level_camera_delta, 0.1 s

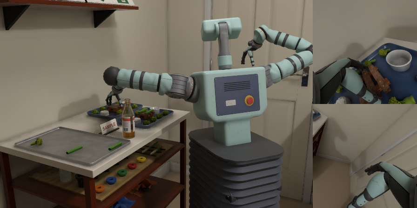R 536 231 1830, 0 100 0, -35 0 94, 81, tips 13 -10 103, 18 89 104, 3 90 105. L -258 463 1805, 11 98 18, 84 0 -54, 81, tips 13 8 104, 20 -86 105, 6 -86 105. Base. Camera 508, -1 25 97, 100 2 0

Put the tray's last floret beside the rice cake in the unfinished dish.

R500500500 L500494500500500500499t500501500i500501500m500500500 B500500500
